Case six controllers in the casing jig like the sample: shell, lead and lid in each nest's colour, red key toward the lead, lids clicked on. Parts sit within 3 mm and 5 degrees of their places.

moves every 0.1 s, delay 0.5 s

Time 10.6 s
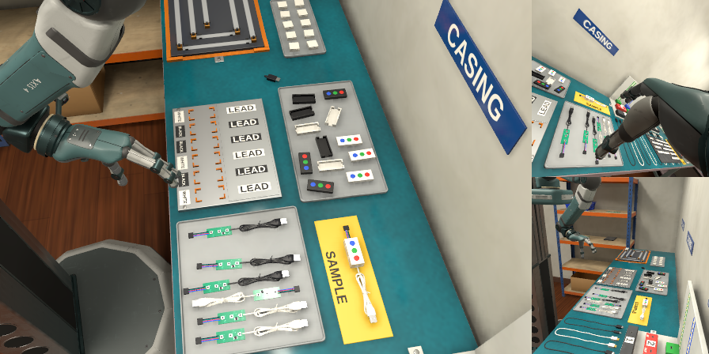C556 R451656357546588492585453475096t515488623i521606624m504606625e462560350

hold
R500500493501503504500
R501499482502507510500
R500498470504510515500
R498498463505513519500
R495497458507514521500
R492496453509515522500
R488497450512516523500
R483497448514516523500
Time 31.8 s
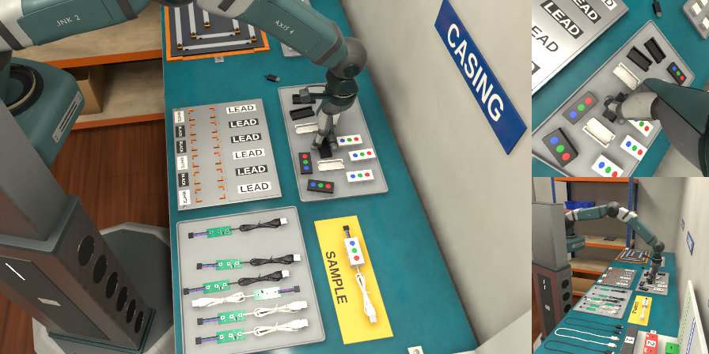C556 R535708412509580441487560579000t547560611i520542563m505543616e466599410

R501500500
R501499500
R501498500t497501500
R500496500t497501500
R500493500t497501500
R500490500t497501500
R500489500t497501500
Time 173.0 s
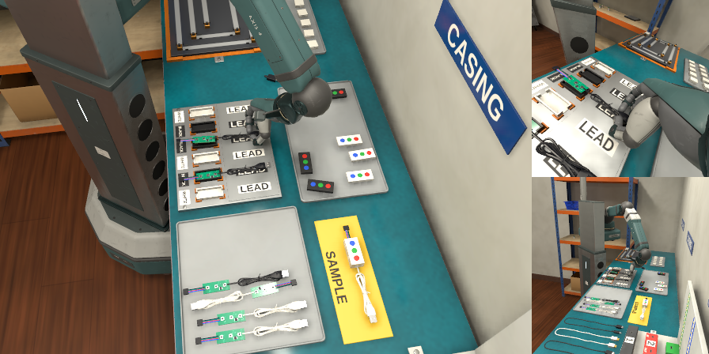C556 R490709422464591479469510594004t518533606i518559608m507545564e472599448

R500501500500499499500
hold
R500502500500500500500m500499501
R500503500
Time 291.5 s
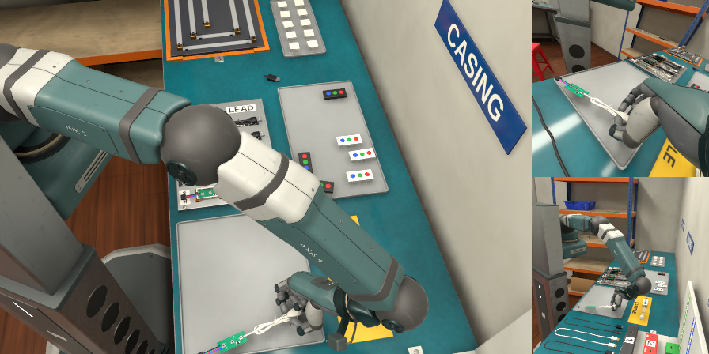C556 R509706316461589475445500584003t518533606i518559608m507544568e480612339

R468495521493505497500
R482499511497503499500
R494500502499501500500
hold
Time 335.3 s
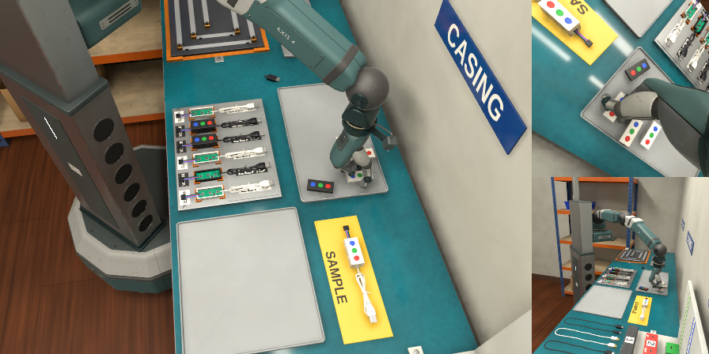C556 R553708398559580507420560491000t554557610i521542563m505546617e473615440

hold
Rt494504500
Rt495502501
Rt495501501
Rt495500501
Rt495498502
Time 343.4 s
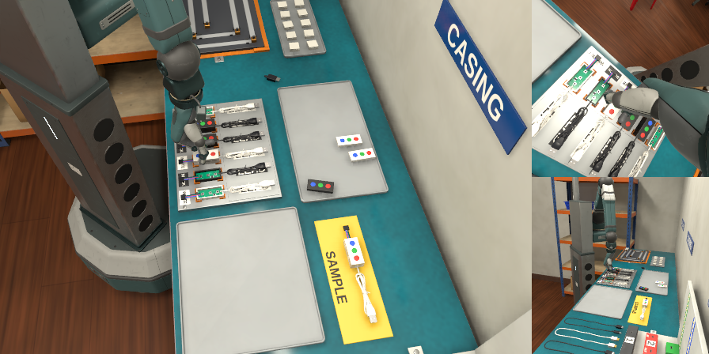C556 R470698409560580506421560491000t553564606i521542563m505548619e437559439

R556499484499507499500t505501497
R557501483499507499500t506501496
R556504484500507500500t506502495
R552511485500507500500t506502495
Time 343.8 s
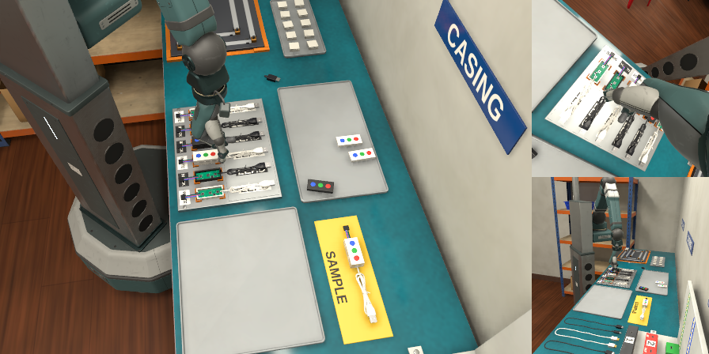C556 R488693404560580502420560499000t558565603i521542563m505548619e443561441

R545518486499507499500t505502495
R535520489499506499500t505502495
R524519493499504499500t505503495
R512511496499502499500t505502495
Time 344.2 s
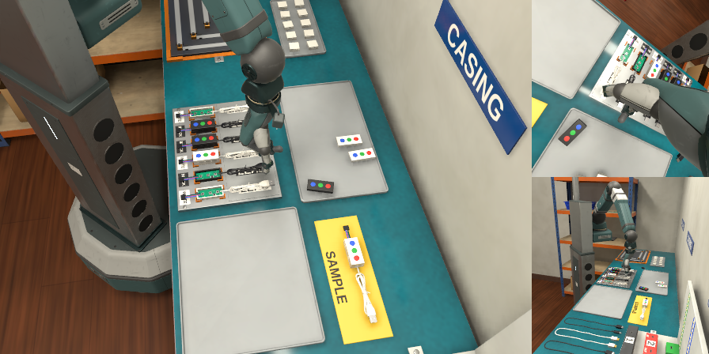C556 R512694397559580495420559507000t565567598i521542563m505548619e454573439

R504503499t504503495
Rt503502495
hold
Rt496508493m500498499
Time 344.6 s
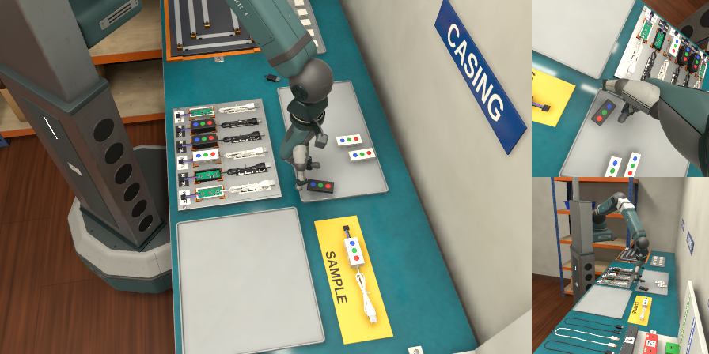C556 R528702392559580490421560514000t572569592i521542563m505548619e463589437

Rt500496503
Rt500494506
Rt502490509
Rt499494507
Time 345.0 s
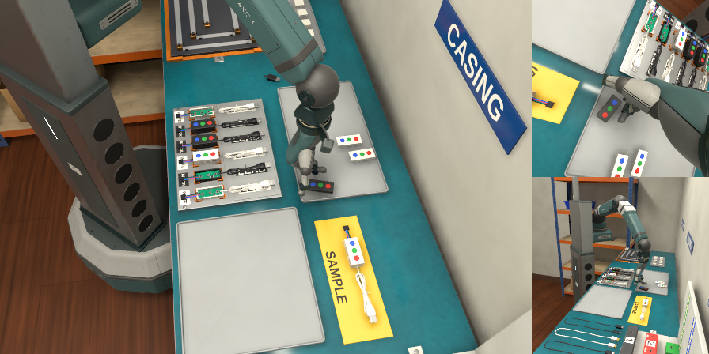C556 R529703392559580489421560514000t576572586i521542563m505548619e464590437

Rt498496505
hold
Rt499500501
hold
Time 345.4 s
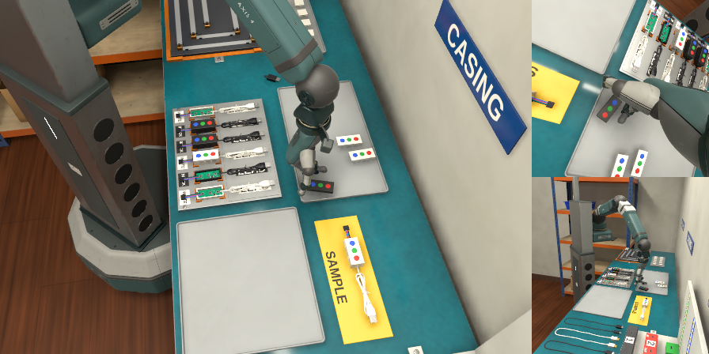C556 R529703392559580489421560514000t575569590i521542563m505546618e464590437

Rt501501499
Rt502501498
hold
Rt501501498
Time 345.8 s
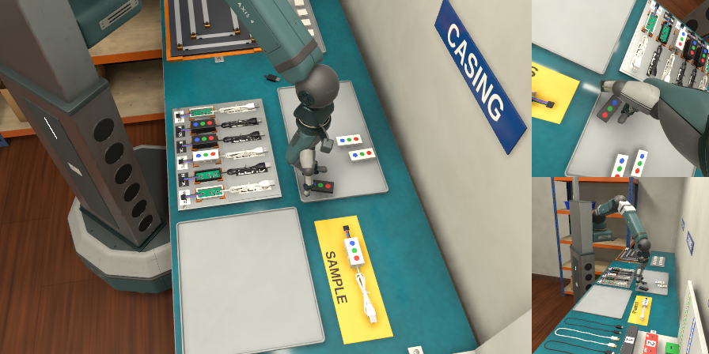C556 R529703392559580489421560514000t573565595i521542563m505546618e464590437

R500497500t501501498
R500484500
R499470500t502501498
R499465500t502501498
R500470500t502501498
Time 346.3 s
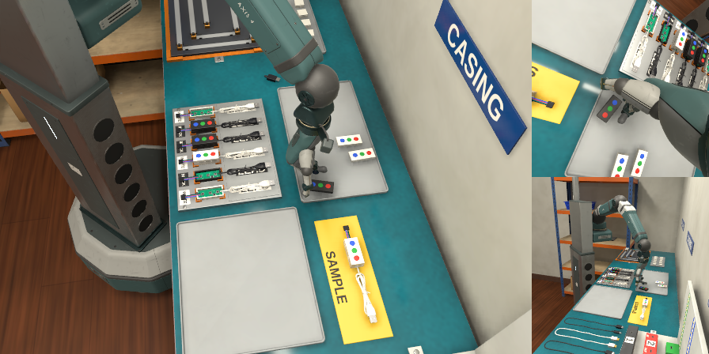C556 R529703392559580489421560514000t575566593i521542563m505546618e464590437

R501483500t501501498
hold
R500499500
hold
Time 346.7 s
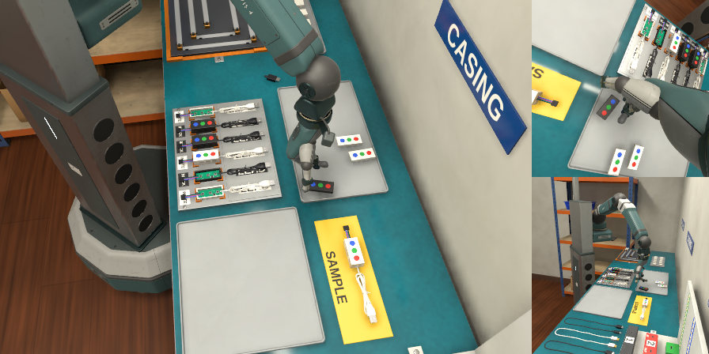C556 R529692392559580489422560514000t577567590i521542563m505546618e461583439

Rt491498507m501490485
Rt473497514m501489454
Rt458499512m501495452
Rt467499507m500505466
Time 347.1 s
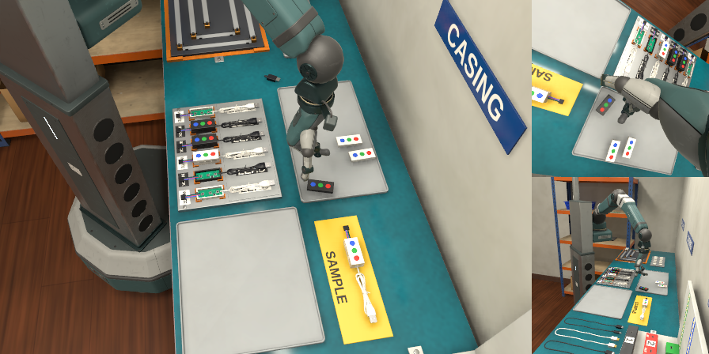C556 R529688392559580489421560514000t578569589i521542563m505546618e460581439

Rt482500500m499505487
Rt495500499
Rt498501499m500500498
Rt499498500
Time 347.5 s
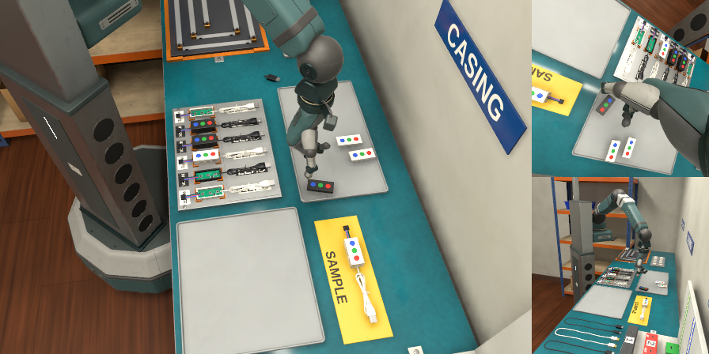C556 R529688392559580489421560514000t553565602i521542563m506535577e460581439

Rt500498500
Rt504497506m500496509
Rt514497504m500500514
Rt514498503m500503516
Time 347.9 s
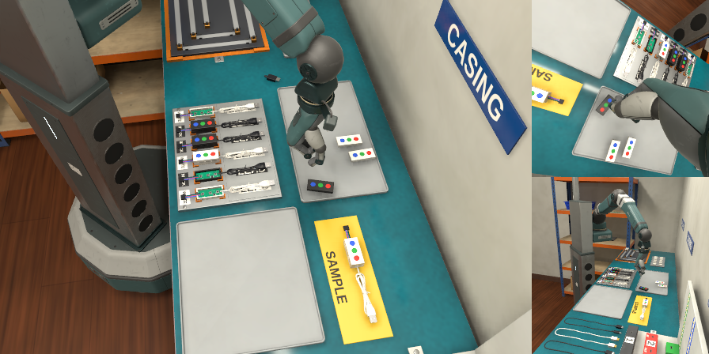C556 R529688392559580489421560514000t535567602i521542563m505540565e460581439

Rt512498501m500504515
Rt506499501m500501512
Rt503499502m500500510
Rm500499509
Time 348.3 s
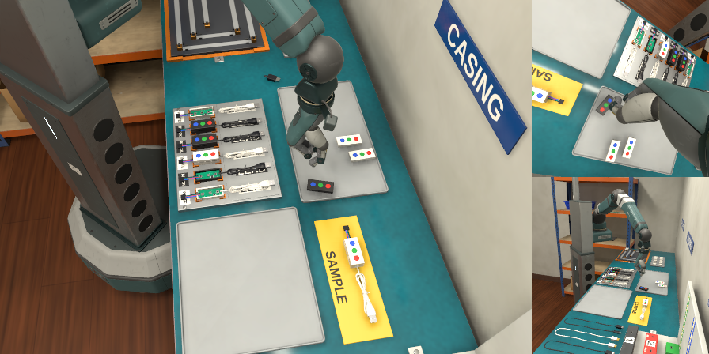C556 R529688392559580489421560514000t540563606i521542563m506537572e460581439

Rt501499501m500500509
Rm500500509
Rm500501509
Rm500501509
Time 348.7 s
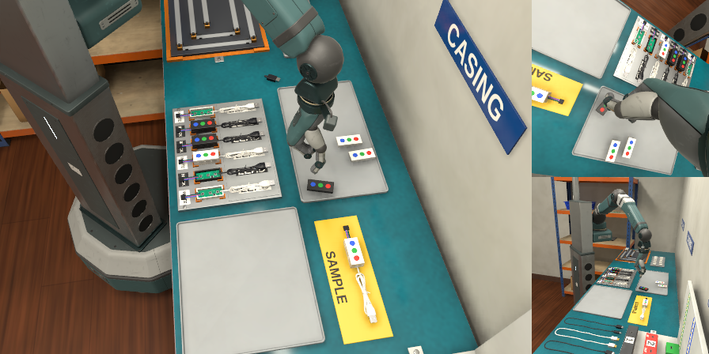C556 R529688392559580489421560514000t552561608i521542563m506540589e460581439

Rm500502508
Rm499502508
R500502500m499503508
R500514500m500504508
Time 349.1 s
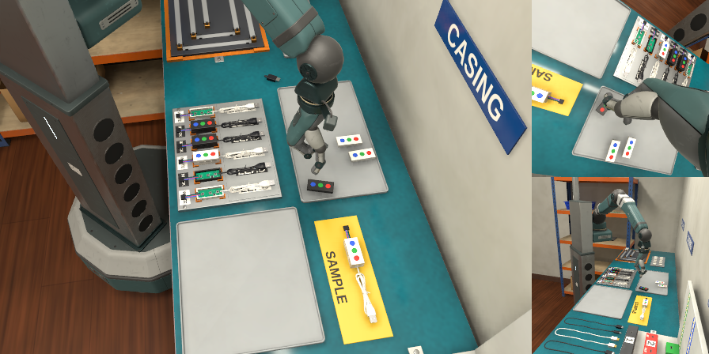C556 R529688392559580489421560514000t553560608i521542563m506540600e460581439

R500528500m500504507
R500534500
R500532500
R499519500
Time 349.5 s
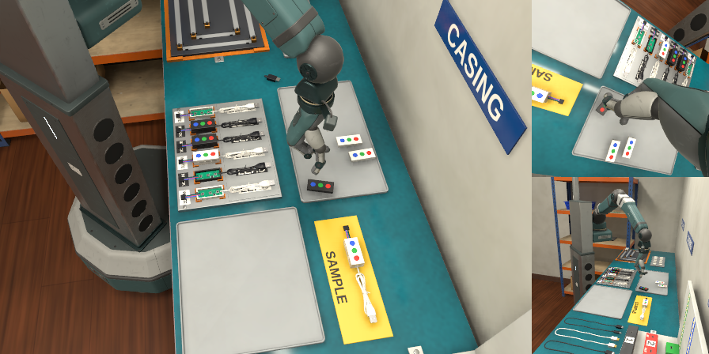C556 R529688392559580489421560514000t553560608i521542563m505543611e460581439

hold
hold
R500500500
hold
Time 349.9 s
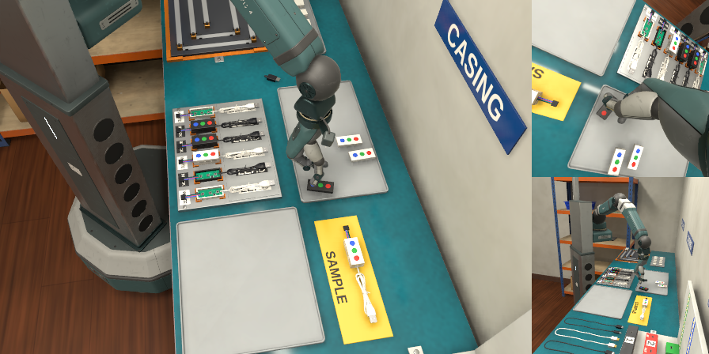C556 R529701392559580489421560514000t553560608i521542563m505546618e463589437

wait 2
R502502500t501497501
R504506499
R504510499
R502512500
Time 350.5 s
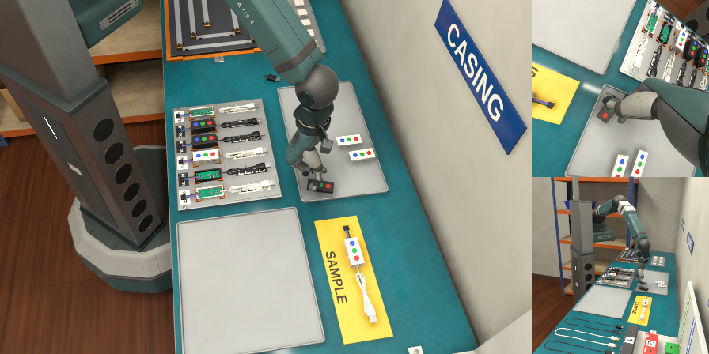C556 R529703391559580489421560514000t553560608i521542563m505547618e464590437

R500510500
R499507500
R499504500
R500502500
hold
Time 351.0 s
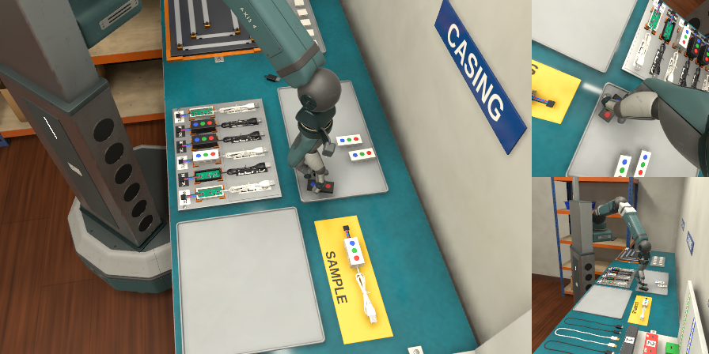C556 R530706391559580489421560514000t554558609i521542563m505547618e465594436

Rm500501501
Rt494504500
hold
Rt494504500
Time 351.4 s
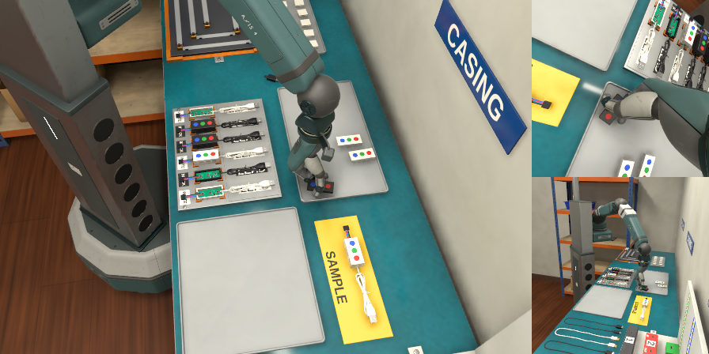C556 R530708391559580489421560514000t554557609i521542563m505545617e465595436

Rt495502501
Rt495501501
Rt495500501
Rt495499502
Rt495498502
Rt495498502
